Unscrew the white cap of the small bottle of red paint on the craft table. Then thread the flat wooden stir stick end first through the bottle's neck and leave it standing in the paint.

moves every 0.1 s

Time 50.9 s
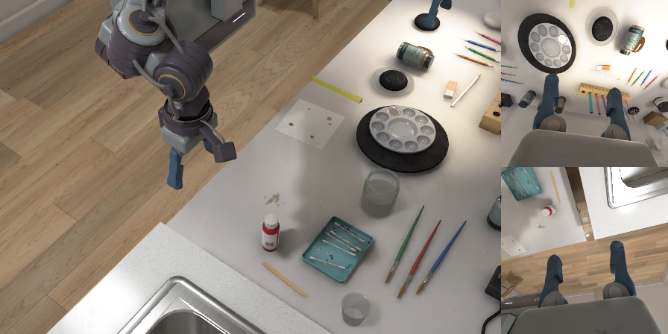C549 R478667394500600500440500420072e466612452 L603688521500600500560500580072e544617545

R500500500500500500473 L500500500500500500486
R502501501500502500500 L499501498500499501500
R505504503500504500500 L496503495499497503500
R510508506500509500500 L492508490497493506500
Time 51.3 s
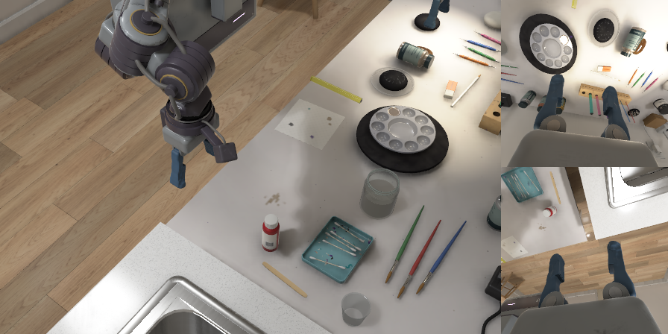C549 R479668395500600500438500422061e466612452 L602689520498600499558502581058e544617545

R516512509500514500500 L488512485496489509500
R521515511500519500500 L485516480495486512500
R524517513500521500500 L483518477494484514500
R525517514500522500500 L481518476494483515500
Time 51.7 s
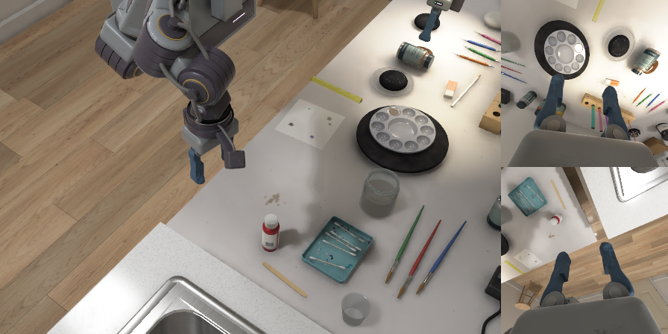C549 R486673398500600500422500437045e470613455 L597694513485599492543513589058e549620547

R525518514500523500500 L480518475493483515500
R525518514500523500500 L481518475493483515500
R526518514500523499500 L481518475493483515500
R526518514500523499500 L481518475493483515500
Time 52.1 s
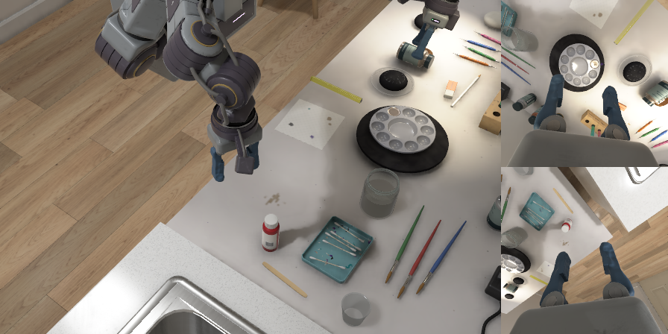C549 R495679403500600500408500460045e474614459 L591700505471594481522526594058e555625551

R526518514500523499500 L481518475493483515500
R525518514500523500500 L481518475493483515500
R525518514500523500500 L482518475493483515500
R525518514500522500500 L482517475493483515500
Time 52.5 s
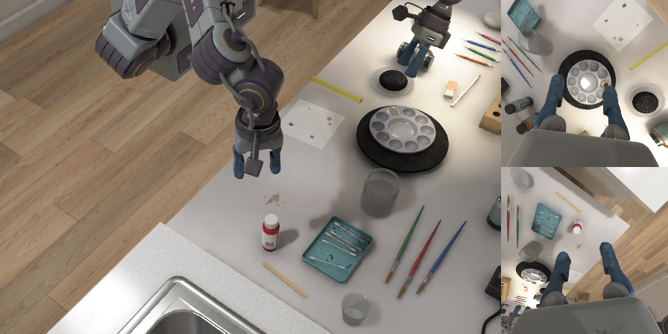C549 R503686408499600500401499486045e477616461 L584707496460586468498534594058e561632555

R524518514500521499500 L483517475494483515500
R521515512500518499500 L485514479494485513500
R516511509500514500500 L489511484495489510500
R510507505500509500500 L493506490497493506500
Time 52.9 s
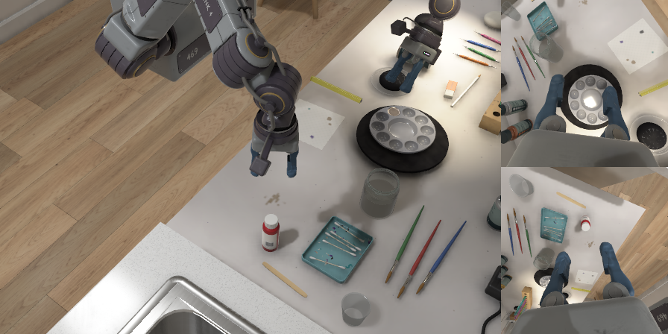C549 R510690411499600500400499507045e479617461 L580711490454578457478537590058e566639558

hold
R502501501
hold
hold
hold
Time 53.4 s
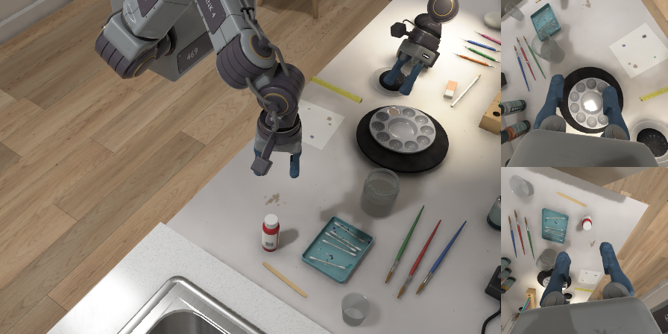C549 R511691412500600500400500509045e480617461 L579712489454577455476538589058e567640558

hold
Re496498499
Re491494497
Re486492494
R500500500
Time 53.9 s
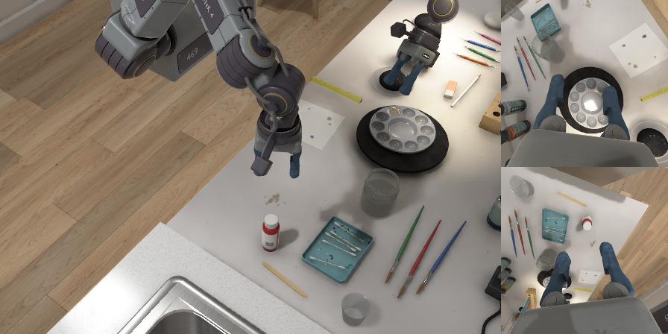C549 R511691412500600500400500509045e477616460 L579712489454577455476538589058e567640558

Re491495496
hold
hold
hold
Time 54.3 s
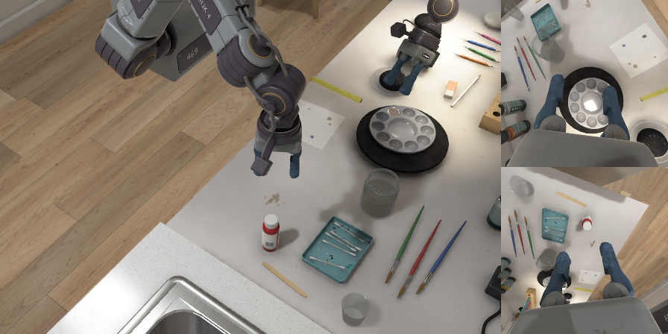C549 R511691412500600500400500509045e475615459 L579712489454577455476538589058e567640558

hold
B500499500
B496493500
B489482500
B482469500
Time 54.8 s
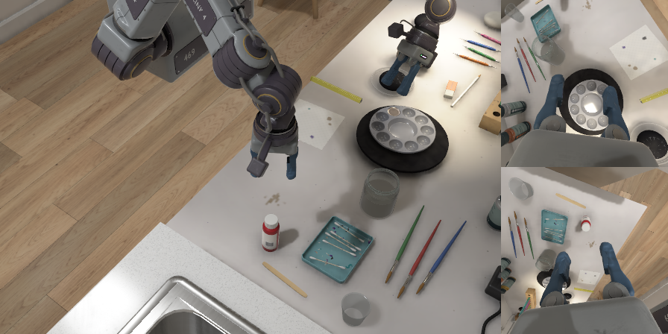C549 R508691411500600500400500509045e471615458 L576711488454577455476538589058e563640557

B476459501
L498501499 B472453501
B471451501
B472453500
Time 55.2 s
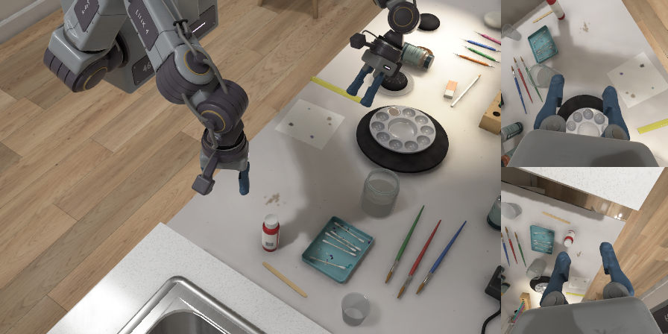C549 R486691402500600500400500509045e450615449 L554712479454577455475538589058e542640548

B475458500
B481467501
B488479501
B495492500
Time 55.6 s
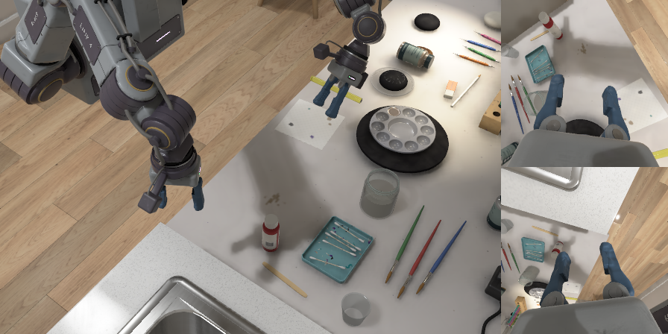C549 R470691395500600500400500509045e434615442 L538712472454577455475538589058e526640542

hold
hold
hold
hold
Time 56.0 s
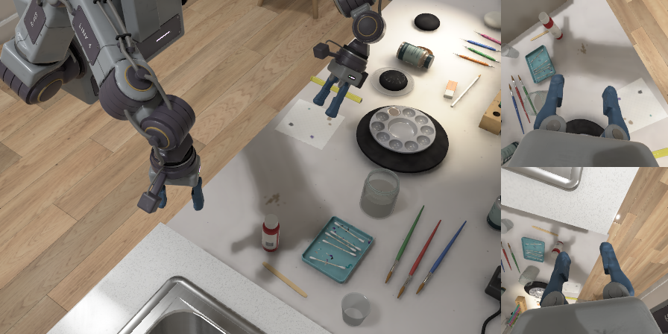C549 R470691395500600500400500509045e434615442 L538712472454577455475538589058e526640542

hold
hold
R503502502500503500500 L498502497499498502500
R506505504500506500500 L496504494498496504500
R512509507500511500500 L491509488497492507500
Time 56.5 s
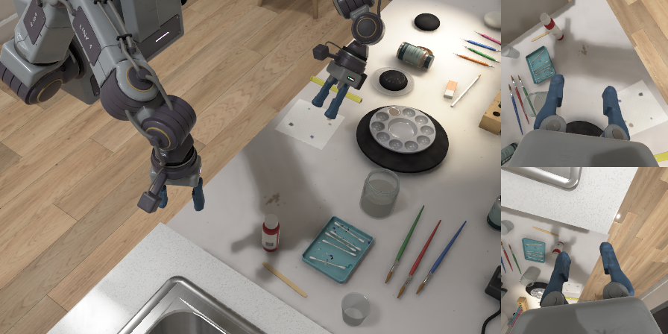C549 R471691395500600500401500510045e435615442 L538712472454576454474538589058e526641542

R517512509500516500500 L488512483496489510500
R521515511500519500500 L485515478495486512500
R523517513500521500500 L484516476494484513500
R524517513500522499500 L484516475494483514500
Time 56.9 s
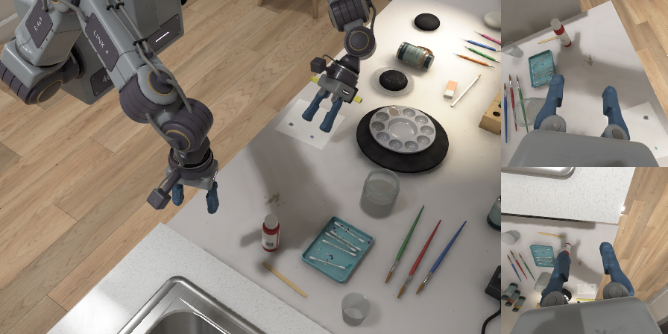C549 R477696399499600500405499531045e437617441 L533717465452567443456537582058e529648543

R524518513500522499500 L484516475493482515500
R524518513500522499500 L484516475493482515500
R525518514500522500500 L484517475493482514500
R525517514500522500500 L484517475493483514500
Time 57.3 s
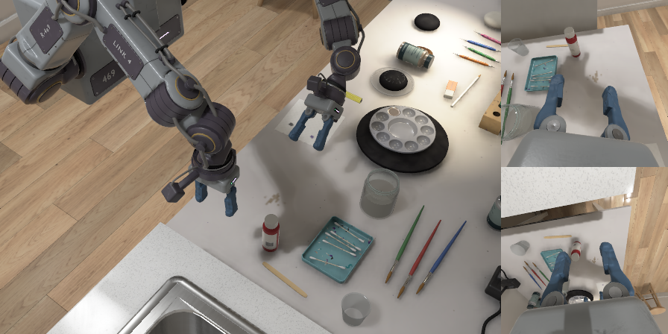C549 R486702403500600500416499555045e441620440 L527723456454555430435533568058e532658543

R525517513500522500500 L484516475493483514500
R524517513500522499500 L484516476493482515500
R524518513500522499500 L484517476494482515500
R524518514500522499500 L484517476494482515500
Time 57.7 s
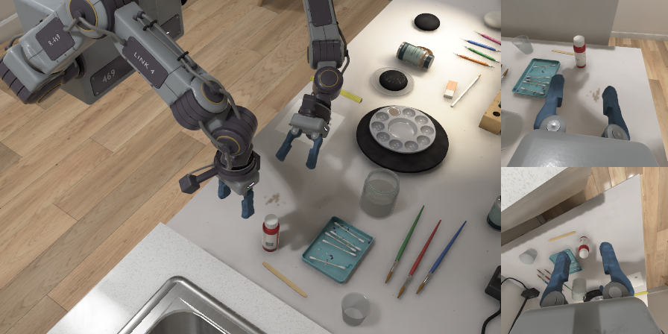C549 R494708408500600500433499575045e445624438 L522728448461542418418525552058e533668542

R524518513500522499500 L484517475493483515500
R524517513500522500500 L485517475493483515500
R524517513500522500500 L485517476493482514500
R524517513500522500500 L485517477494483514500
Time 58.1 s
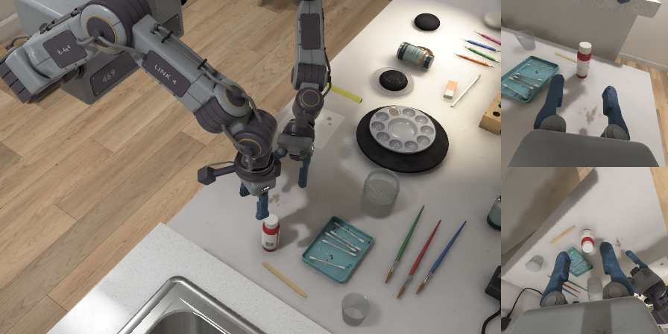C549 R502714412499600501455499589045e450630436 L517734439472530409407513533058e532680538

R523517513500521499500 L486516479494484513500
R518514510499517499500 L489513483495487511500
R513510507499512499500 L492509487496490507500
L495505493498494504500
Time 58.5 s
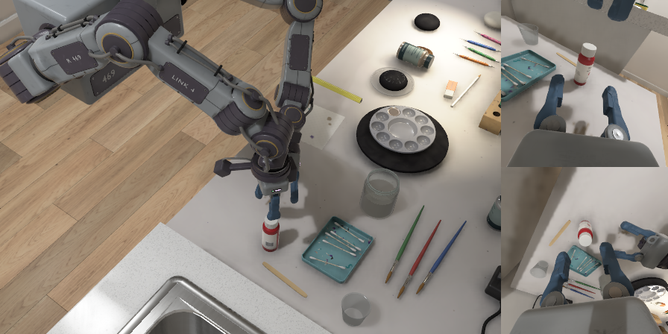C549 R509719416500600500475500597045e454636436 L513738433483522404402502518058e529690533

R504502502
R501501501500501500500
hold
R500500500
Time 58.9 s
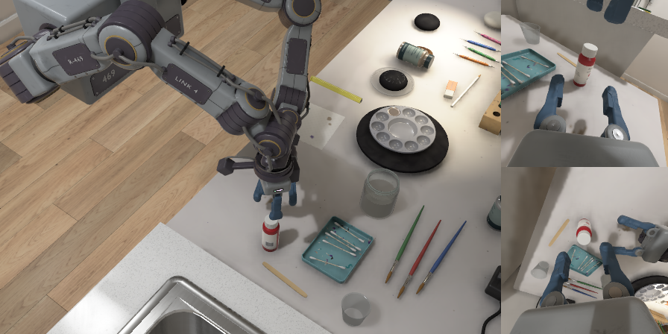C549 R510720416500600500477500597045e454637436 L512739432485521403401500515058e528691533

hold
R500502500 L499501495500500500496
R500508500e500504494 L498503486
R501515499 L497506475
R501522499 L495508465
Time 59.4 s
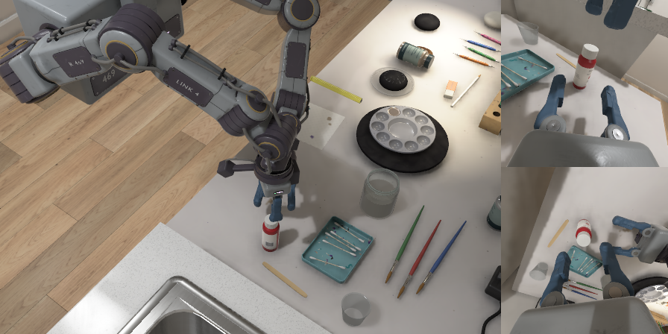C549 R510722416500600500477500597045e455638434 L512740429485521403401500515054e527693529

R501526499 L495509460
R500527499 L494508462
R500524500 L495507468
R500519500 L496505475
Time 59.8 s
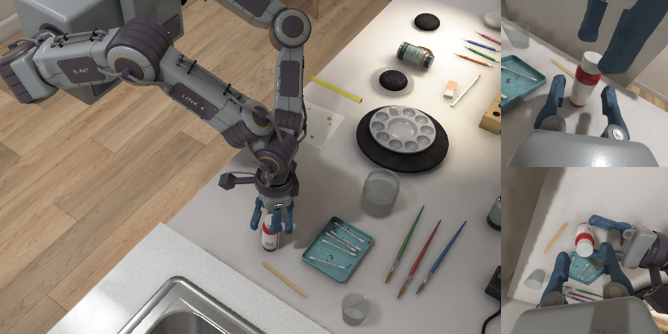C549 R510731416500600500477500597045e457643433 L510743416485521403401500516054e522697518

R501513500 L498504483
hold
hold
hold
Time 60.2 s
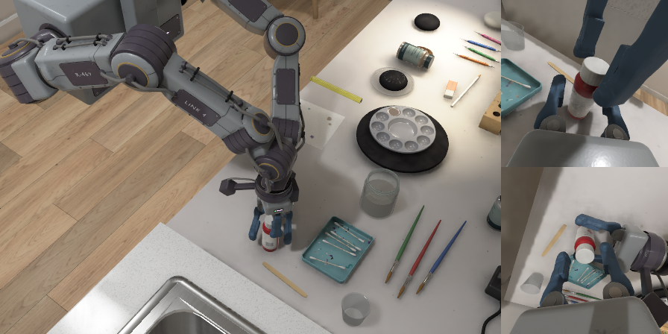C549 R510734416500600500477500597045e458645433 L509744412485521403401500515054e519698515

R500500501500500500460 L500500500500500500460
R500500500500500500460 L499500500500500500460
R500500500500500500460 L500500500500500500460
R500500500500500500461 L500500500500500500460
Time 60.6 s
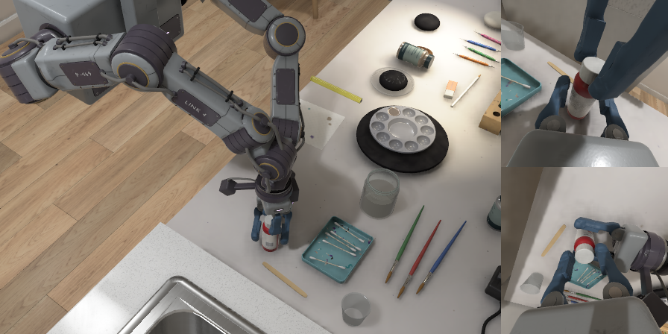C549 R510734416500600500477500597027e458645433 L509744412485521403401500515038e519698515

L500500500500500500460
L500500500500500500467
hold
hold
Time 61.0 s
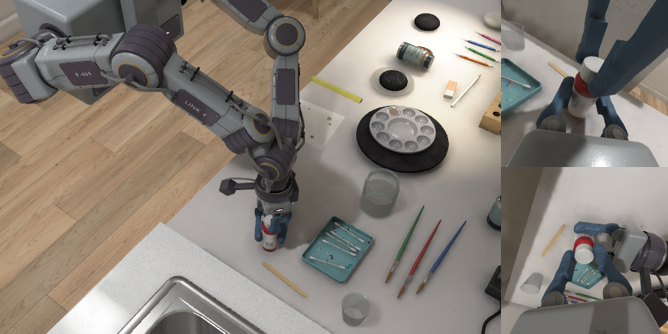C549 R510734416500600500477500597025e458645433 L509744412485521403401500515028e519698515

hold
hold
hold
hold
R500500500500488500500
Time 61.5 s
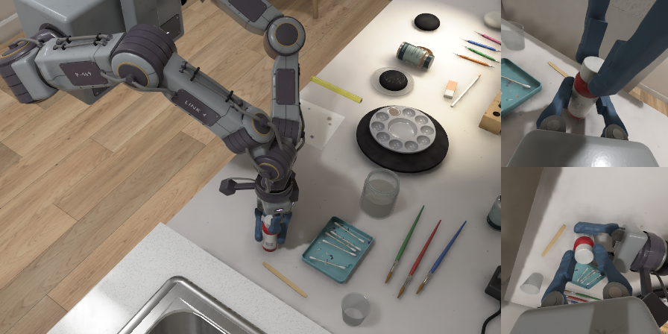C549 R510734416500600500477500597025e458645433 L509744412485521403401500515028e519698515

R500500500500475500500
R500500500500458499500
R500500500500445499500
R500500500500437500500
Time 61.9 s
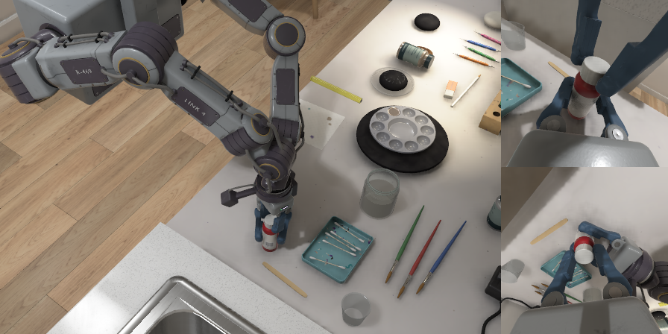C549 R510734416500600500441500581025e458645434 L509744412486521403401500515028e519698515

R500499500500434500500
R500499500500434500500e502501505
R500499499500434500500
R501500499500434500500e499500500
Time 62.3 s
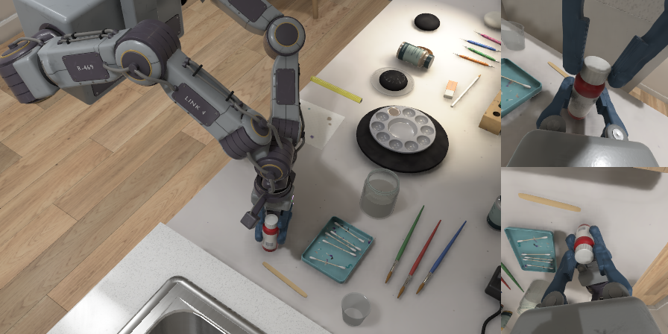C549 R510734416500600501401500517025e459645437 L509744412485521403401500515028e519698515

R501500499500433499500
R501500499500433499500e499499499 L499500500
R501499499499433499500
R501499500499434499500e500499500
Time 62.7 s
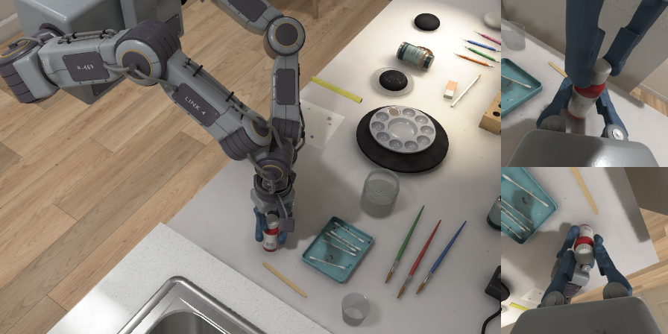C549 R510734416500600501418500442025e459645437 L510744411485521403401500515028e519698514

R501499500499434499500
R501500500500434499500e499500499
R501499500500433499500e499499499
R501499500500433499500e500500499
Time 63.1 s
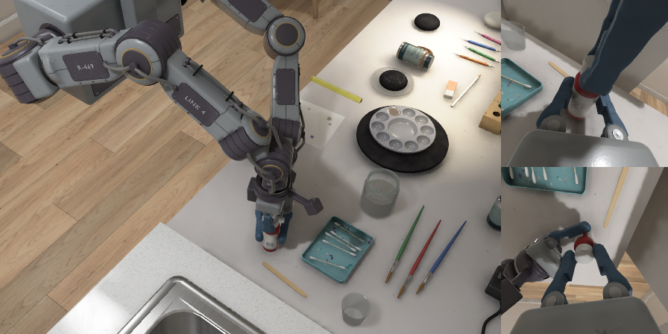C549 R510733416500600501482501402025e459645437 L510744412485521403401500515028e519698515

R501499500499433499500e501500500
R501500500499434499500e500499500
R502499500499434499500
R501499500500433499500e500500500
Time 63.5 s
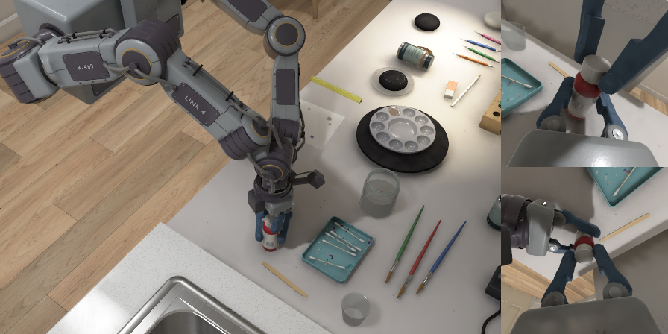C549 R510733416500600501556501417025e459645437 L510744412485520403401500515028e519698515

R501499500500433499500
R501499501500433499500e500499500
R502499501500433499500e500500500
R502500501500433499500e499499500
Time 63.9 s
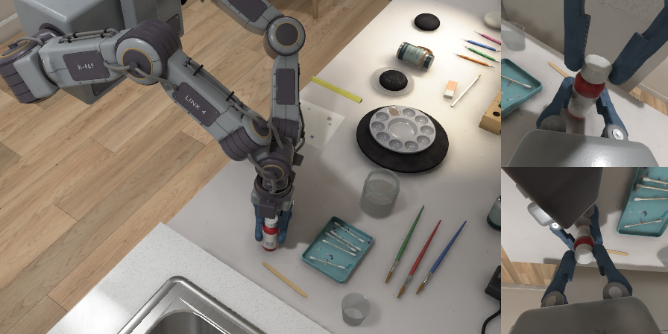C549 R510733416499600501598501481025e459646437 L509744412485520403401500515028e519698515

R501500501500437499513
R501499501500455499500e499498500
hold
hold
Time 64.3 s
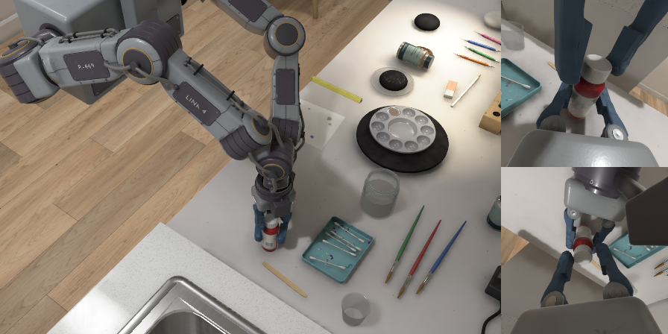C549 R510733416500600500593500536034e459646437 L509744412485521403401500515028e519698515

R500500500500501500500
R500500500500520500500
R500500499500540500500
R500500499500554500500
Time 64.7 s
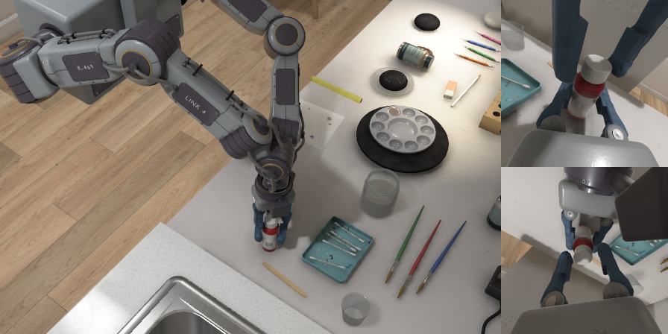C549 R510733416500600500598500521038e459645436 L509744412485521403401500515028e519698514

R500500500500560500500
R500500500500561500500
R500500500500562500500
R500500500500562500500
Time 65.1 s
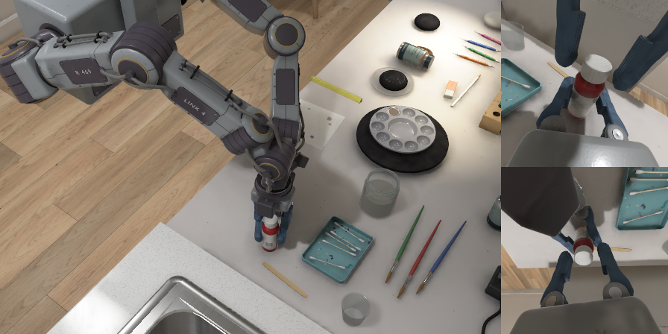C549 R510733416500600500588500452038e458645433 L509744412485521403401500515028e519698515

R500500500500562500500
R500500500500562501500
R500500500501562501500
R499500500501562500500
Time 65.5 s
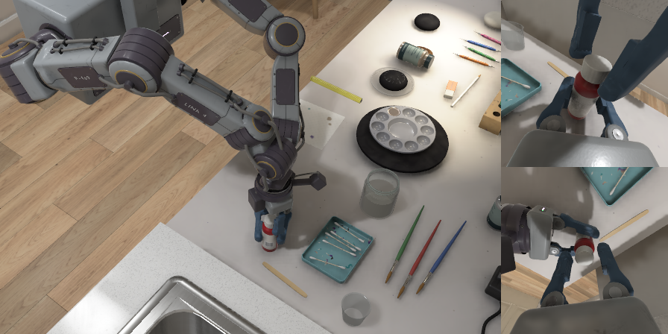C549 R510733416500600500534500406038e457646430 L509744412485521403401500515028e519698515

R500500500500558500500
R500500500500541500500
R500500500500522500500
hold
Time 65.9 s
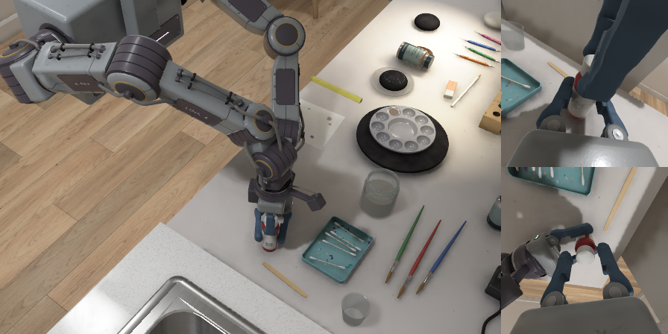C549 R510733416500600500481500402038e456647428 L509744412485521403401500515028e519698515

R500500500500502500462
hold
hold
hold
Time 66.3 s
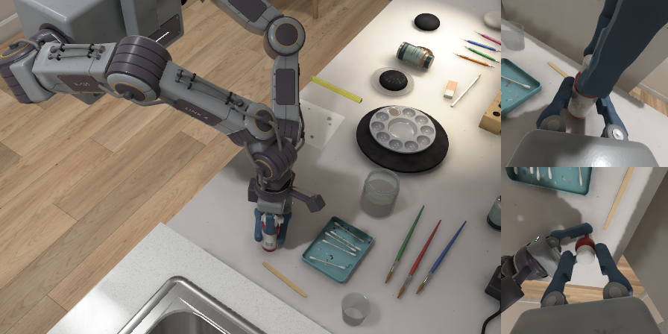C549 R510733416500600500479500402028e456647428 L509744412485521403401500515028e519698515

hold
hold
hold
hold
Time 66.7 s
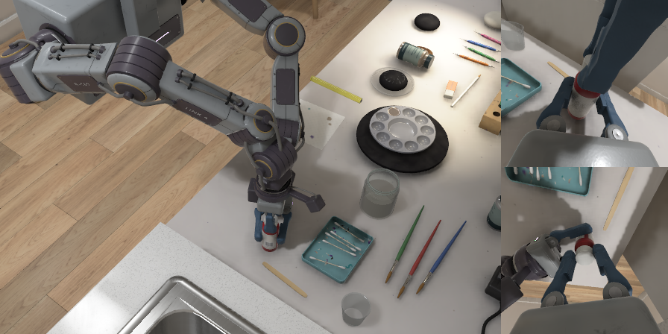C549 R510733416500600500480500402025e456647428 L509744412485521403401500515028e519698515

R500500500500497500500
R500500500500480500500
R500500500500460500500
R500500500500446500500
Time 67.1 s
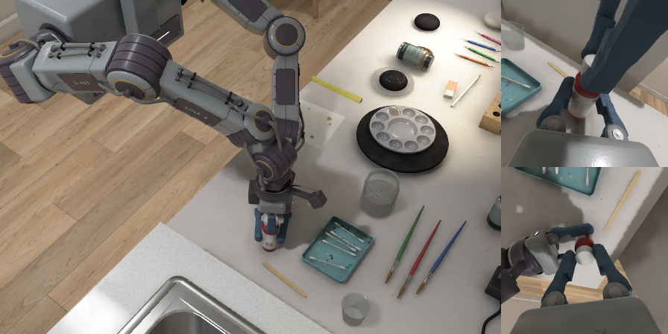C549 R510733416500600501499501400025e456646428 L509744412485521403401500515028e519698515

R500500500500440500500
R500500500499439500500
R500500500499438500500
R500500500499438500500e501498507
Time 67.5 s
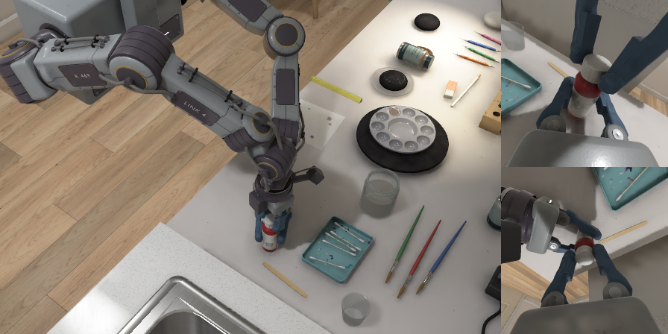C549 R510733416500600501564501423025e457645432 L509744411485521403401500515028e519698514

R500500500499438499500
R500500499499438499500
R500500499499438499500
R501500499499438499500
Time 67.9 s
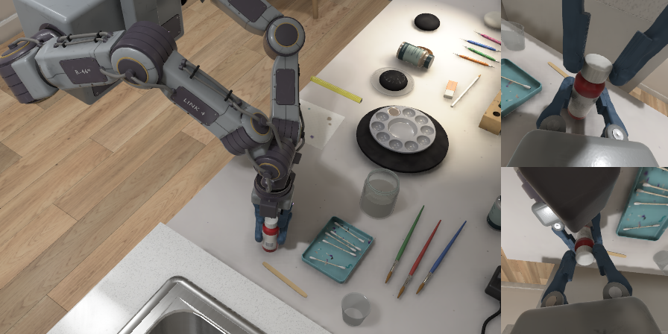C549 R510733416500600501599500486024e458645434 L509744411485521403401500515028e519698514

R501499499499442499500
R501498500500459500500
R501496500500478500500
hold
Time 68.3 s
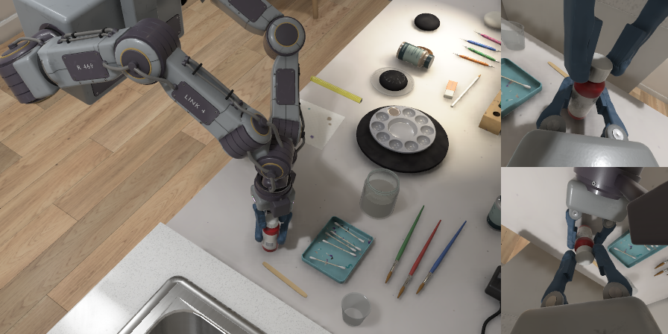C549 R510732416500600501593500538025e459645437 L509744411485521403401500515028e519698514

hold
hold
hold
R501496499
R500492500
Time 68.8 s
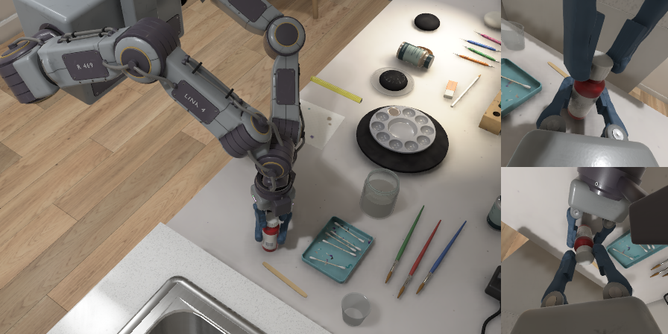C549 R510732416500600501592500540025e459645437 L509744411485521403401500515028e519698515

R498488502500503499500
R494486505500507499500
R488489510500512500500e491480503 L500499500
R483493514500517500500e489478502 L501498501
